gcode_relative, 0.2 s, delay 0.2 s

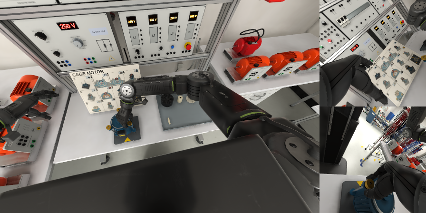R 359 106 178, 0 0 -100, -79 62 0, 19, tips 12 17 105, 12 61 106, 5 36 62, -8 34 56, -18 33 50. L 430 382 337, 38 -18 -91, -82 38 -42, 81, tips 13 10 103, 18 -89 104, 3 -90 105, -11 -90 102, -24 -88 86. Base. Camera 119 -11 721, 49 -10 -87, -20 -98 0

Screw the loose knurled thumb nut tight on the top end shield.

T1 G91 G1 X0.0 Y0.0 Z0.0 A0.0 B0.0 C0.0 S10.2
T1 M100 (thumb) 0.4 5.9 0.0
T1 M100 (index) 0.1 -7.1 0.0
